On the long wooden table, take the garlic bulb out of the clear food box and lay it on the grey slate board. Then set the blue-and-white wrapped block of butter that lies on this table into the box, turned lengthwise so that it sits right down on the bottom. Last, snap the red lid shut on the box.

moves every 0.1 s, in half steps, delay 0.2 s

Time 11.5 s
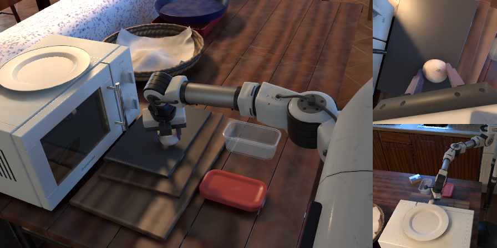C537 R473675470496594535600500509052e554615404

R500512500
hold
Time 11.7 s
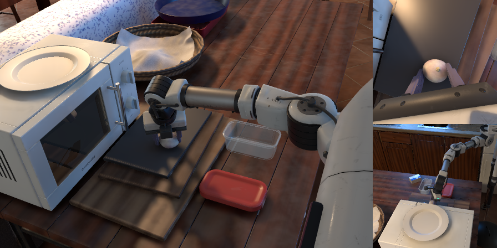C537 R473676470496594535600500510052e554616404

hold
R500508500500500500540
R500506500500500500540
R500504500498500499540
R500498500498500499540
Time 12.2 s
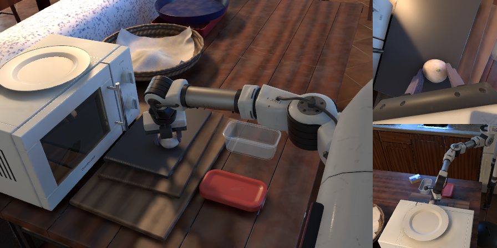C537 R473676470496593535600500510052e554616404

R500476500500500500540
R504450501500502500535
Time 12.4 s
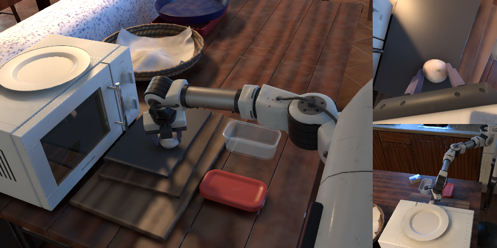C537 R473677470497594535599500510061e554616404

R518430507500504500500
R536420513500508500500
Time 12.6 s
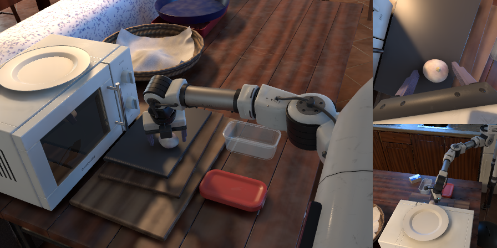C537 R473675470497594535599500510089e554615404

R567436518500522500500
R595460522500536500500
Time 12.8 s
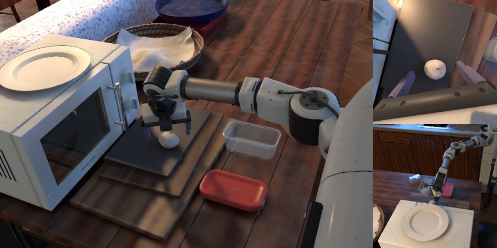C537 R475668470497594535600500509110e555612405

R611484528500544500500
R613494529500546500500
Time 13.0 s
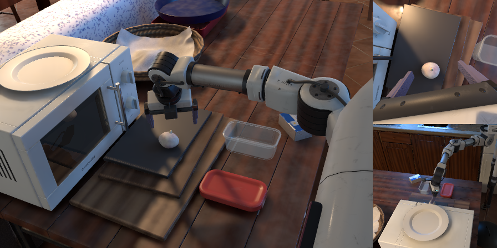C537 R481660472499594535600500502110e560607406

R613500529501546498500
R612502526501546498500
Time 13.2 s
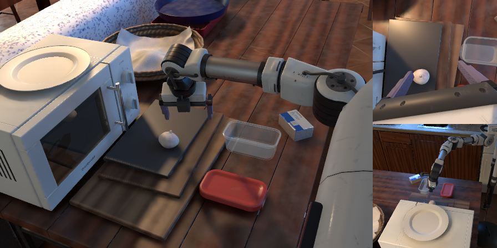C537 R492658475505594535599500487110e568605408

R612502526498548499500
R612502526498548499500
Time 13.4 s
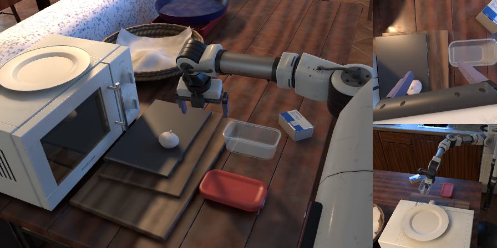C537 R504658478510593534595500470110e575604409

R612502526501546498500
R612502526501546498500
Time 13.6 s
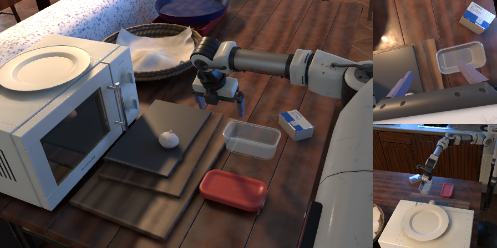C537 R516659481516593532589500454110e581603410

R612500526501548498500
R611502525500548497500
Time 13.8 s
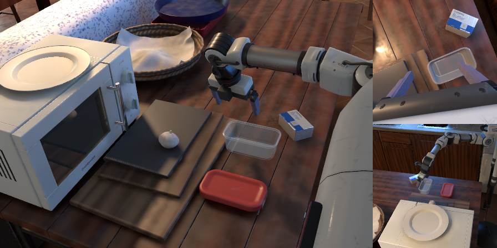C537 R528659484522593529580500440110e586603411

R609508523501546498500
R606516524500544500500
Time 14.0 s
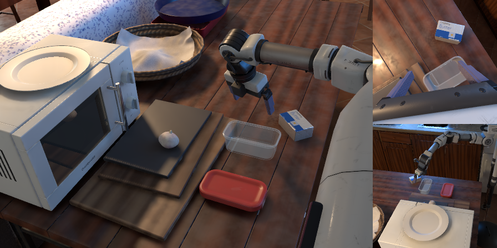C537 R540659487526593525568500427110e591603411

R599530523500540500500
R585544519500532500500
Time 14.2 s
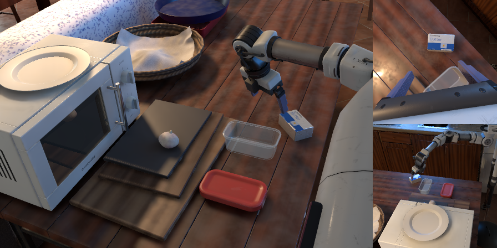C537 R554660490531593519551500414110e597604411

R552546511501518498500
R525536504
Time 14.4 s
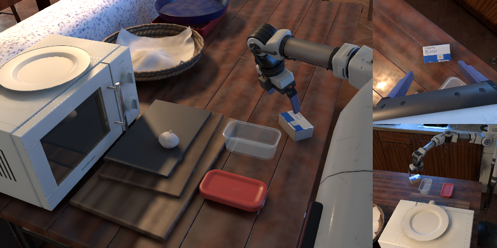C537 R562662492533593515541500409110e598605411

R507524501
R504512501498500499500
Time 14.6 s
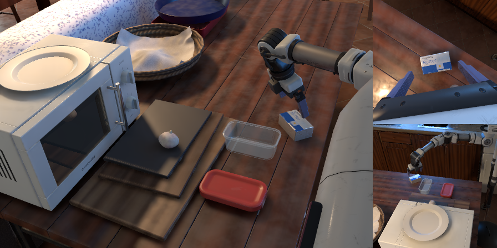C537 R569668494534593513534500406110e600609411

hold
R498500499500500500500
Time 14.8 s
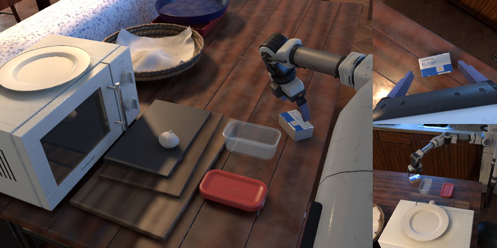C537 R570670494534593513534500406110e600610411

R500500500
hold
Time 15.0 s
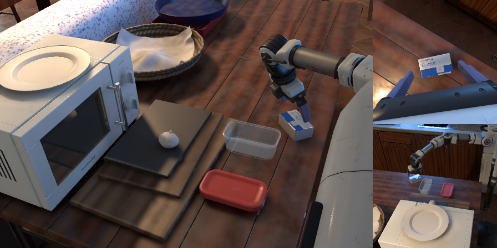C537 R570671494535593512534500406110e600610411

hold
hold
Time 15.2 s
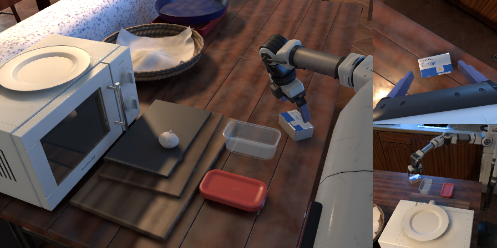C537 R570671494534593512533500406110e600610411

hold
R506514502
R510530503500502500500
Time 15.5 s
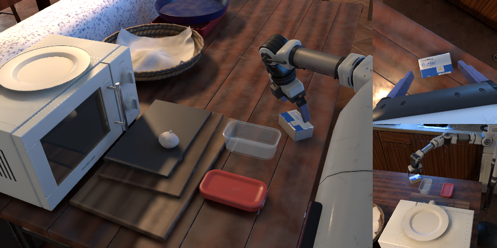C537 R570671494534593512534500406110e600610411

R513546503
R512552502
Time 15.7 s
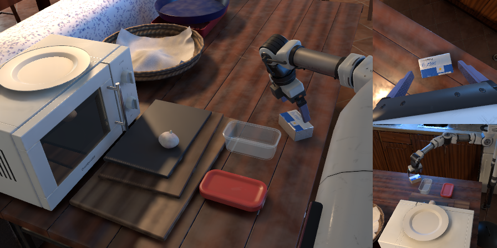C537 R570672494534593512534500406110e600610411

R509550502
R503542500
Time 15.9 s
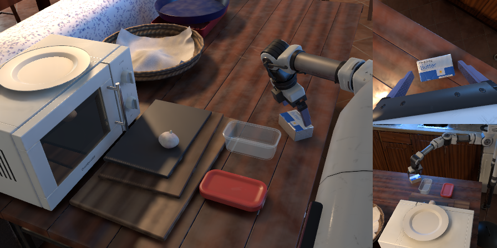C537 R572676494535593512533500406110e600613412

R500532500
R498526499
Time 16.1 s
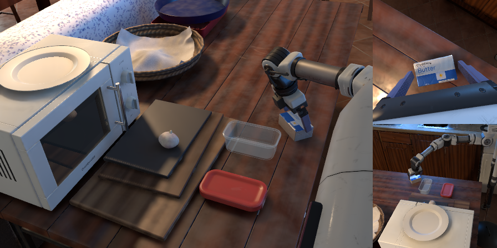C537 R573682494535593512533500405110e601615412

hold
R499504502
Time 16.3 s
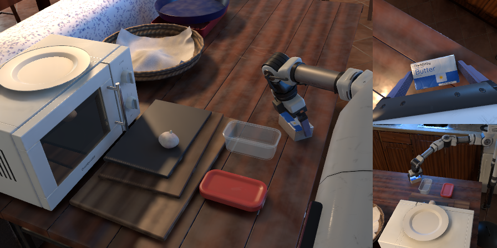C537 R573685494535593512533500405110e600617412

hold
R500500500
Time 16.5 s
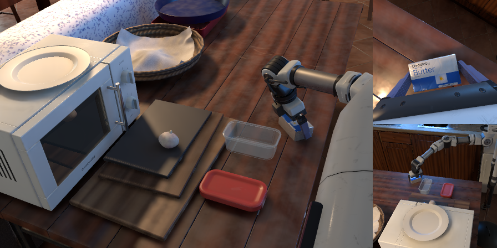C537 R573687494535593512533500405110e600618412

R500500500500500500495
hold
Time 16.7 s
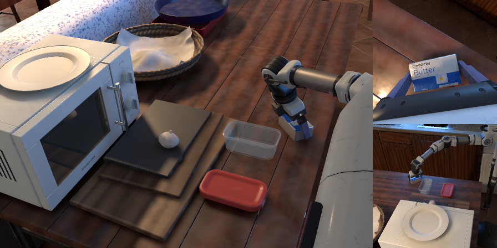C537 R573687495535593512533500405110e600618412

R500500500500500500495
hold
R500500500500500500495
